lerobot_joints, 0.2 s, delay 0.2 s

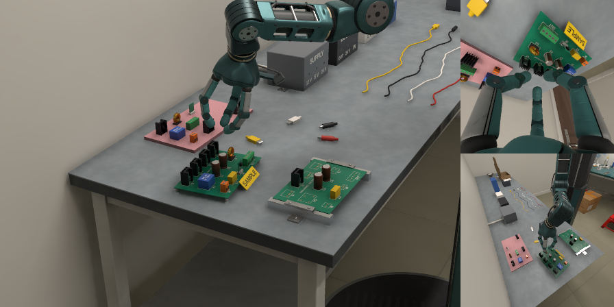R joints -37 12 89 -31 -106 -53, 434 201 100, 27 21 -94, 1 98 22, 26, tips 0 -21 152, 19 11 153, -18 11 153. Torso joints 811. Base. Camera -13 1522 763, 27 -84 -47, -96 -29 -4
{"j1.pos": -37.2, "j2.pos": 11.7, "j3.pos": 89.0, "j4.pos": -31.0, "j5.pos": -106.1, "j6.pos": -52.7, "grip.pos": 18, "thumb_x.pos": 0.0, "thumb_y.pos": -20.9, "thumb_z.pos": 152.1, "index_x.pos": 18.8, "index_y.pos": 10.9, "index_z.pos": 152.6, "middle_x.pos": -18.3, "middle_y.pos": 10.6, "middle_z.pos": 152.5, "t1.pos": 811.3, "forward.pos": 0.0, "left.pos": 0.0, "turn_left.pos": 0.0}

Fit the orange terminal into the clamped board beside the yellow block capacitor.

{"j1.pos": -27.4, "j2.pos": 22.5, "j3.pos": 69.6, "j4.pos": -39.3, "j5.pos": -82.5, "j6.pos": -98.3, "grip.pos": 17, "thumb_x.pos": 0.0, "thumb_y.pos": -20.9, "thumb_z.pos": 152.1, "index_x.pos": 19.2, "index_y.pos": 11.4, "index_z.pos": 153.1, "middle_x.pos": -18.2, "middle_y.pos": 10.9, "middle_z.pos": 152.5, "t1.pos": 811.3, "forward.pos": 0.0, "left.pos": 0.0, "turn_left.pos": 0.0}
